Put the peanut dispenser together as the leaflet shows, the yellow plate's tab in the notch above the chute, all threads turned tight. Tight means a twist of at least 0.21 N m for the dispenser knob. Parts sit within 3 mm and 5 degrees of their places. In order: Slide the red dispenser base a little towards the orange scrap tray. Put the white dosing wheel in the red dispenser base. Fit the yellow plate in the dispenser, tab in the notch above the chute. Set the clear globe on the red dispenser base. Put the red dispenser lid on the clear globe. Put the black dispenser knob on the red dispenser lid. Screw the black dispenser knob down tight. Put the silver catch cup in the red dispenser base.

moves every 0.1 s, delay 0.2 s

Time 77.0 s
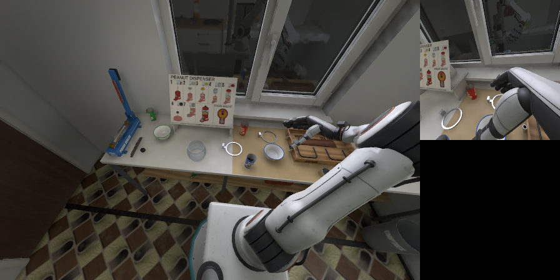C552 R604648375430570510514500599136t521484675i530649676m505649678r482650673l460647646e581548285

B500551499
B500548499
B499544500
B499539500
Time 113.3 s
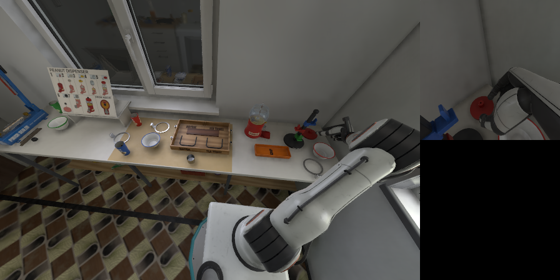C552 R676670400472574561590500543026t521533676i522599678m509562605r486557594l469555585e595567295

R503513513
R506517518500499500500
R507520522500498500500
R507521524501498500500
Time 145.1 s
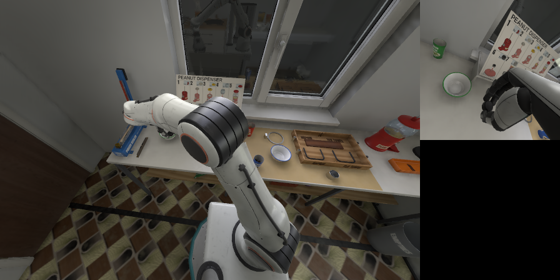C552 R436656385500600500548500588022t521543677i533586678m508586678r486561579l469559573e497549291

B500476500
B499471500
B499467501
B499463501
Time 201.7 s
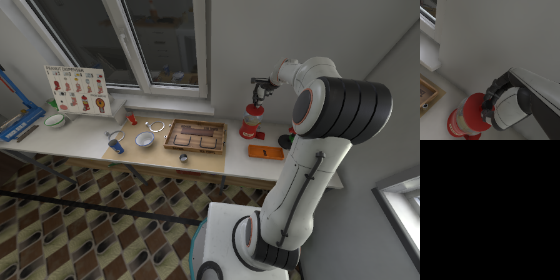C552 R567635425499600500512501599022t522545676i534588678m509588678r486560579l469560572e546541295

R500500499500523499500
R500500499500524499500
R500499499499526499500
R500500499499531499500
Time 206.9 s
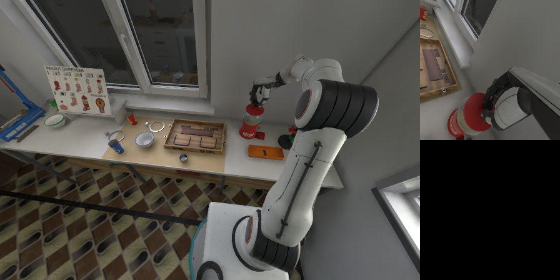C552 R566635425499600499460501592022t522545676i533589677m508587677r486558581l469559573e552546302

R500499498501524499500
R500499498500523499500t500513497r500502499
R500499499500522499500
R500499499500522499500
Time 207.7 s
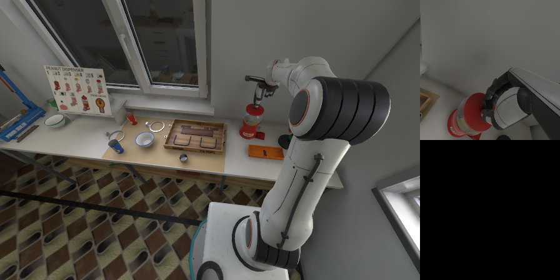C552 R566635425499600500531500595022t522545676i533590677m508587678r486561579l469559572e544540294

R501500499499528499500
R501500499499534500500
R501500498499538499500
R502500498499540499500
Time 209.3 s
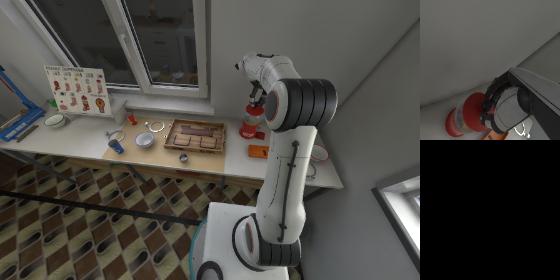C552 R567635425501600499591500543036t522538676i534596677m508595678r486561583l469558574e538545304

R500497499502471501500i500501500
R500497499502475501500r500500503l500500502
R501498499502476501500r500501502l500501502
R502498499501477501500r500501502
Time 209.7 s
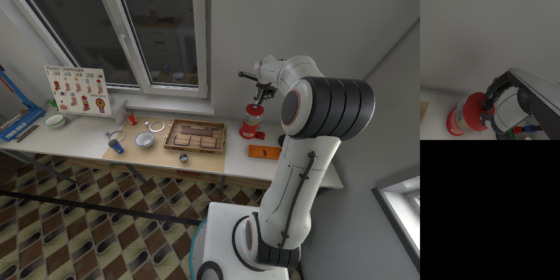C552 R567635425501600498554501584037t521537676i534595677m508595678r486556591l470554581e542541296

R502498499501478501500l500501502
R500497500501478501500
R501498500501478501500
R501498500501477501500
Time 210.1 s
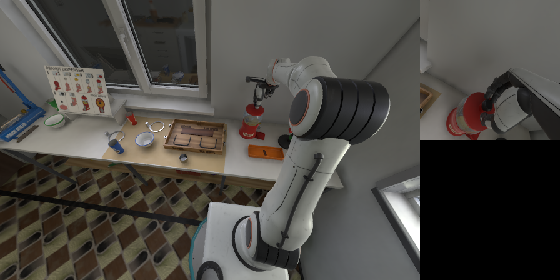C552 R567635425501600499517501598037t521537676i534596677m508595678r486557594l470555584e545541294

R501498499501475502500
R500497500501473502500
R500498500501472501500
R500498500500468501500
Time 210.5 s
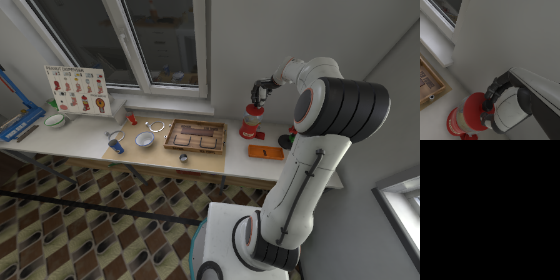C552 R567634425501600499482501598037t521537676i534596677m508595678r486557594l469556585e549543297

R501498500500464501500i500501500m500499500
R501499500500462501500t500503500i500497500m500496500
R500499500500462502500
R500498500499463502500t500503500m500496500
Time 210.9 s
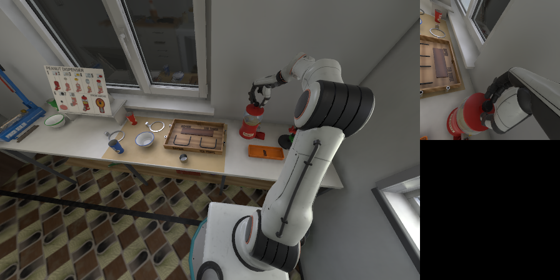C552 R566634425501600500444501583037t521537676i534596677m508595678r486557594l469556585e555550306

R500498500499467501500t500503500i500497500m500496500
R500499500499472501500m500496500
R499499499499483501500t500503501i500497501m501500500
R499500499499494501500i500497501
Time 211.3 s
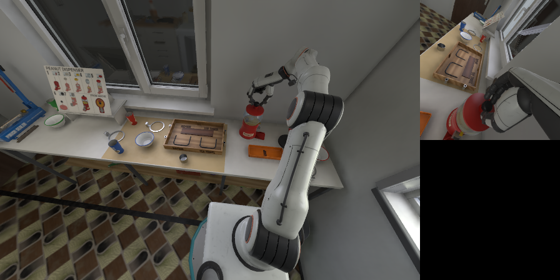C552 R566634425501600500409501541030t521540676i534593677m508591678r486557594l469556585e562565321

Rt500498500i500496500
Ri500494500
R499499499500502500500i500494500
R500499499500512500500t500506499i500498499m499498499
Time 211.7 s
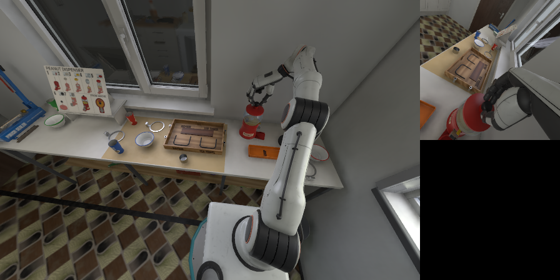C552 R566634425500600500402500522026t521542677i534589678m509590678r486557594l469556585e563573326

R501499499500523500500t501514497i499496498m499494498r500501496l501500497
R501499499501531500500t502521495i498493497m499491497r500500496l501501496
R500499499502536500500t503526492i497488495m500488495r500500496
R500499499502539499500t504529491i497486495m500487495r500500496l501501496
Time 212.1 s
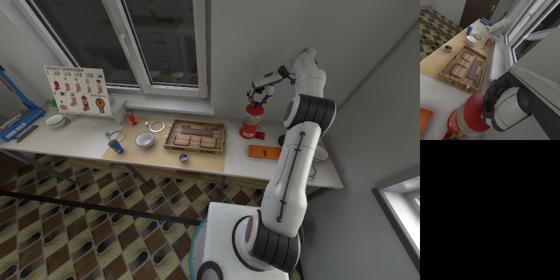C552 R566634425500600499406501533024t521542676i534586678m509589677r486557594l469556585e562566321

R500500499501541499500t504532488i497484494m499485494r500500496
R500500499502539499500t505536486i497482494m499483493r500501496l501501497
R501500499502534499500r499501496l500501497
R501500499501531499500r499501496l500501497
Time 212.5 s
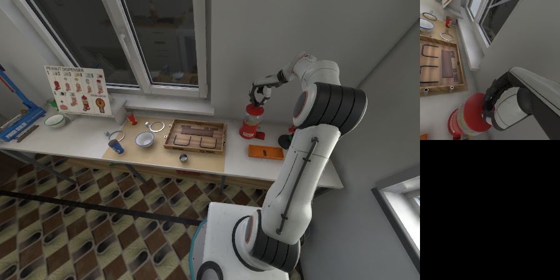C552 R566635425499600498443501582020t520545676i533585677m509588677r486557587l470557579e555550307

R501500499501528499500r499501496l500501497
R501501499501525498500
R501501499500519498500r500502497l500501498
hold
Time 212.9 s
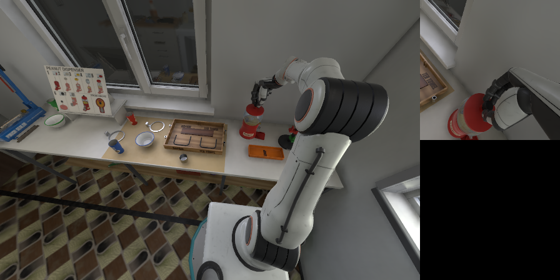C552 R566635425498600500487500599019t519546676i534585678m509588677r486558582l469559575e549543297

hold
Rt509536486m499483492r499502499l500500499
hold
R502501499500505500500
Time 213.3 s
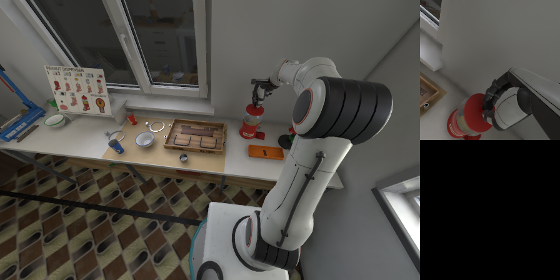C552 R566635425499600500504500600019t518546676i534584677m509588677r486560580l469560573e547541295

R502501499500513500500
R502502499499518499500
R502502499499520499500
R502502499500515499500
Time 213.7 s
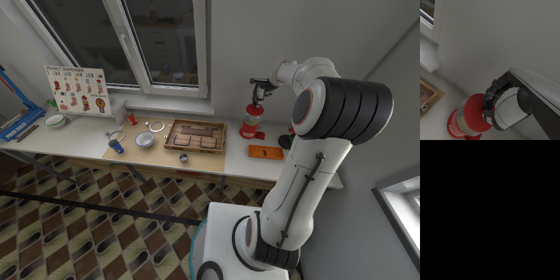C552 R566635425499600501509499600019t519546676i534584678m508588677r485561579l468560572e546541294

R503502499500508499500
hold
Rt510536486i496483493
R503502499499500500500
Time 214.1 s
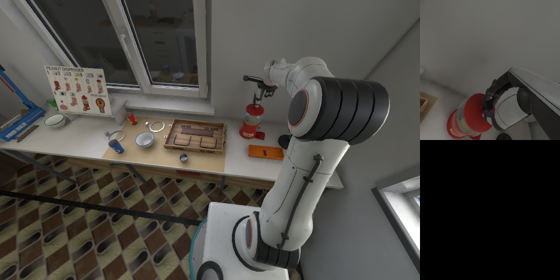C552 R566635426500600501532499595019t518546676i534584677m508588677r485561579l468560572e544540294

hold
hold
hold
R503502498499509500500
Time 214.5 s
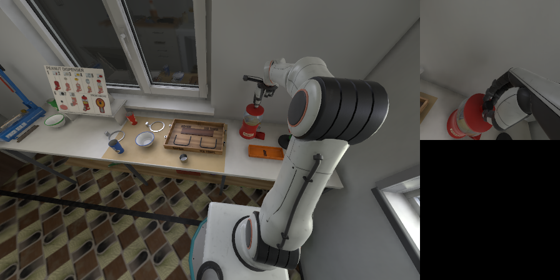C552 R566635426499600501533499595019t519546676i534584677m508588677r485561579l468560572e543540294

R503503498499517500500t511536486
R502503498499520500500
R502503498499519499500
R503503498499513499500
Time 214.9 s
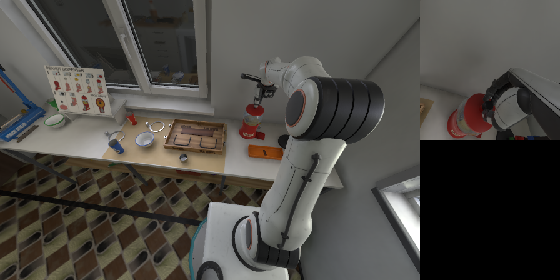C552 R566635426499600501547500589019t519546676i534585677m508588676r485561579l468560572e543540295

hold
hold
hold
hold
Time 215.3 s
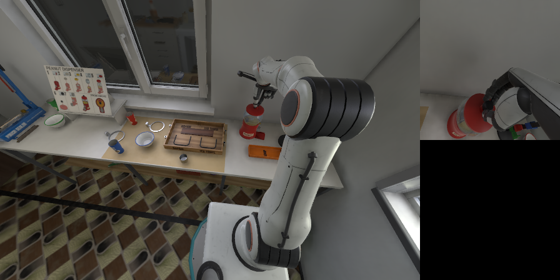C552 R566635426500600501559499581019t520546676i534585677m508587676r485561579l468560572e541541296

R503503498499509500500
R503503498499517500500
R503503497499521500500t512536485
R503503497499520500500
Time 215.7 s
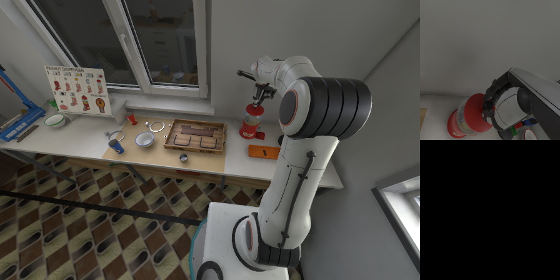C552 R566635426499600501565499576019t519546676i534584677m508588676r485561579l468560572e541541297

R503503497498513499500
hold
R503503497499502500500
hold
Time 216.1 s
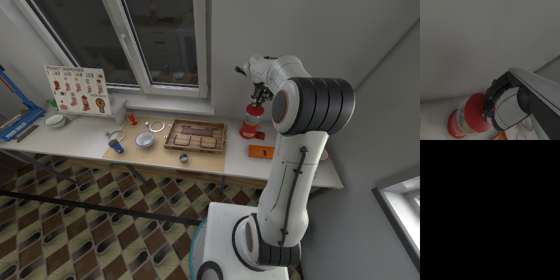C552 R566635426500600501579499561019t518546675i534584677m508588676r485561579l468560572e539543300

hold
R503502497
R503500497t514536486
R503497497
R503494498
R503493499499502500500
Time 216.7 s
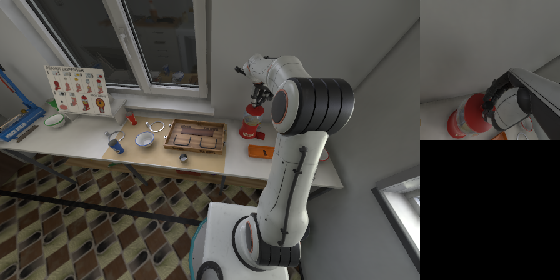C552 R566635426500600501579499561019t518546675i534584677m508588676r485561579l468560572e539543300

R503492501499503500500
R502491504500503500500
R501491507500503500500
R501492508500504500500
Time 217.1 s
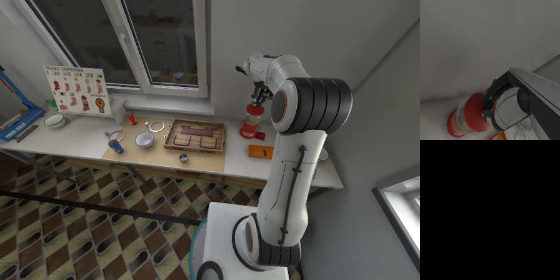C552 R567634426500600500580500560019t520546676i534585677m508588677r485561579l468560572e539544301

R501492508
R501492508500503500500t507536485i496479492m500485493
R501493507
R501495506501502500500t498536485i497481493
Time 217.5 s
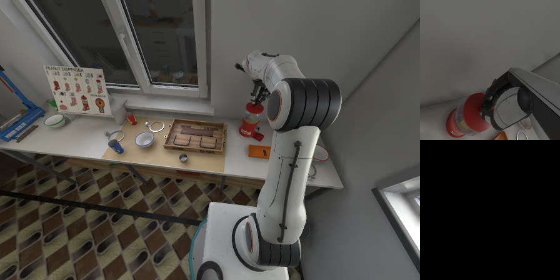C552 R567634430500600500583500556019t527546676i534587678m508586676r485561579l468560572e538546304

R500496503
R500499501
R500501499
R500502499t502535486
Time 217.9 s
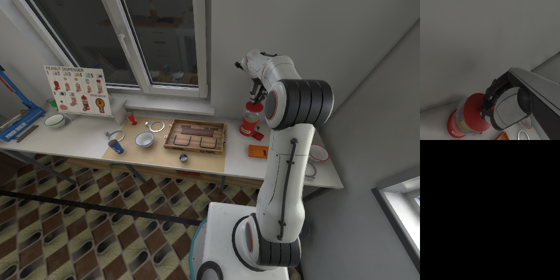C552 R567634432500600500584500554019t526546676i535587678m508586676r485561579l468560572e538548308

R499503498t503527490i497486495m500488495
Rt501509498i499495499m500496499
Rt500499500i500501500m500501500
Rt500499500i500501500
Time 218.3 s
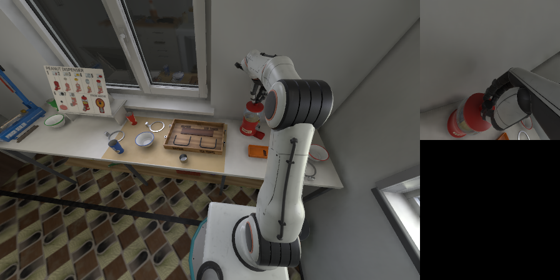C552 R568634433500600501584499554019t524546676i535587678m508587677r485561579l468560572e538549308

Rt501499500i500502500m500501500
Rt501498500i500502500m500501500
Rt500494500i500506500m500505500r500499502l500499502
Rt499489500i499512499m501513500
Rt498490501i499510500m502514500r500497508l501497507
Ri499505500m501509500r500498505l502496506
